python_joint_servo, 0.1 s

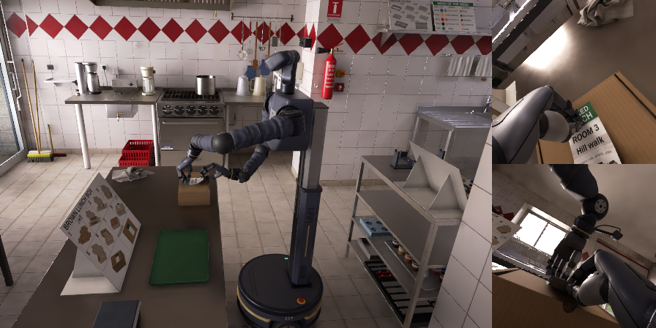R joints 5 14 -63 97 -94 -60 109, 469 18 979, 89 14 -44, 45 -9 89, 0, tips 15 44 123, 20 53 124, 4 55 125, -12 52 120, -27 53 109. L joints 80 19 -102 89 54 -69 82, 553 21 971, -20 0 -98, -98 -2 20, 0, tips 14 -42 123, 21 -51 125, 4 -51 125, -13 -51 122, -28 -53 110. Torso joints 830. Base. Camera 461 1686 1740, -12 -92 -38, -99 11 3
right.servo_j([0.083, 0.247, -1.099, 1.693, -1.635, -1.055, 1.897])
right.gripper.move(0.000)
right.move_thumb(0.015, 0.044, 0.123)
right.move_index(0.020, 0.053, 0.124)
right.move_middle(0.004, 0.055, 0.125)
right.move_ring(-0.012, 0.052, 0.120)
right.move_little(-0.027, 0.053, 0.109)
left.servo_j([1.388, 0.329, -1.782, 1.556, 0.941, -1.210, 1.428])
left.gripper.move(0.000)
left.move_thumb(0.014, -0.042, 0.123)
left.move_index(0.021, -0.051, 0.125)
left.move_middle(0.004, -0.051, 0.125)
left.move_ring(-0.013, -0.051, 0.122)
left.move_little(-0.028, -0.053, 0.110)
torso.move(0.830)
base.move(0.000, 0.000, 0.000)

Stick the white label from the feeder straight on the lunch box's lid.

right.servo_j([0.083, 0.247, -1.098, 1.694, -1.634, -1.055, 1.897])
right.move_thumb(0.018, 0.064, 0.114)
right.move_index(0.020, 0.038, 0.116)
right.move_middle(0.004, 0.047, 0.121)
left.servo_j([1.385, 0.328, -1.784, 1.554, 0.941, -1.209, 1.428])
left.move_thumb(0.015, -0.045, 0.123)
left.move_index(0.021, -0.049, 0.125)
base.move(0.000, 0.000, -0.001)
